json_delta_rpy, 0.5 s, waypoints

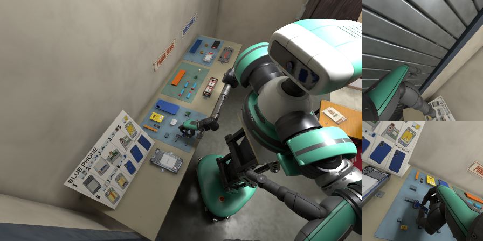R 336 -178 46, 29 3 -96, 71 -68 19, 4, tips 18 33 106, 19 59 108, 7 45 64, -10 42 57, -22 41 52. L 332 321 686, 73 -55 -40, -61 -79 -4, 96, tips 15 12 123, 21 -106 124, 4 -106 125, -13 -107 122, -28 -104 102. Base. Camera 431 342 1000, -8 -55 -83, -98 17 -2

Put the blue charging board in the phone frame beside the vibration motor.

{"right": {"position": {"x": 52.7, "y": 115.3, "z": -0.5}, "rotation": {"roll": 0.6, "pitch": 2.3, "yaw": 6.1}, "grip": 0.00, "thumb": {"thumb_x": 0.4, "thumb_y": 2.8, "thumb_z": -2.4}, "index": {"index_x": 0.7, "index_y": -4.6, "index_z": -2.2}, "middle": {"middle_x": 0.0, "middle_y": 0.0, "middle_z": -0.1}, "ring": {"ring_x": -0.1, "ring_y": -0.7, "ring_z": 0.5}, "little": {"little_x": 0.3, "little_y": 0.0, "little_z": -0.1}}, "left": {"position": {"x": 0.3, "y": 0.1, "z": -0.2}}, "base": {"forward": -0.1, "left": 0.0, "turn_left": 0.0}}
